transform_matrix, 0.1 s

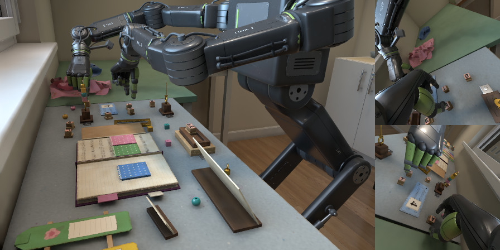R 544 -345 43, 1 1 -100, 17 99 1, 22, tips 15 21 124, 15 73 126, 6 43 74, -10 40 66, -22 39 60. L 403 -234 68, -1 1 -100, -24 97 2, 22, tips 15 -21 124, 15 -73 125, 6 -43 75, -10 -40 66, -21 -39 60. Base. Camera 556 735 330, -33 -87 -36, -94 34 2
right matrix: -0.985 0.171 0.012 0.544 0.171 0.985 0.006 -0.345 -0.010 0.008 -1.000 0.043; gripper: 0.022; thumb: 0.015 0.021 0.124; index: 0.015 0.073 0.126; middle: 0.006 0.043 0.074; ring: -0.010 0.040 0.066; little: -0.022 0.039 0.060
left matrix: -0.972 -0.236 -0.009 0.403 -0.236 0.972 0.015 -0.234 0.005 0.016 -1.000 0.068; gripper: 0.022; thumb: 0.015 -0.021 0.124; index: 0.015 -0.073 0.125; middle: 0.006 -0.043 0.075; ring: -0.010 -0.040 0.066; little: -0.021 -0.039 0.060
base: 0.000 0.000 0.000

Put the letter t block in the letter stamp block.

right matrix: -0.985 0.171 0.010 0.544 0.171 0.985 0.007 -0.345 -0.009 0.008 -1.000 0.043; gripper: 0.023; middle: 0.006 0.044 0.073
left matrix: -0.984 -0.176 -0.008 0.401 -0.176 0.984 0.004 -0.257 0.007 0.006 -1.000 0.056; ring: -0.010 -0.040 0.065; little: -0.021 -0.039 0.059
